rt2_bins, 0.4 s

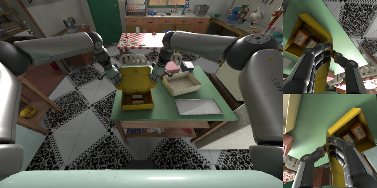R 685 -102 190, 13 17 -98, -83 56 -1, 0, tips 0 -12 145, 23 2 146, 0 5 145, -23 6 147. L 664 180 192, 15 -16 -98, 73 69 0, 0, tips 0 10 145, 23 -5 146, 0 -6 147, -23 -8 147. Base. Head 0 49. Camera 135 1 660, 66 0 -75, 0 -100 0

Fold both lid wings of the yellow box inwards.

0 122 134 127 129 128 69 255 128 128 128 128 128 128 128 128 128 128 128 128 123 121 127 127 127 186 255 128 128 128 128 128 128 128 128 128 128 128 128 128 128 128 128 128
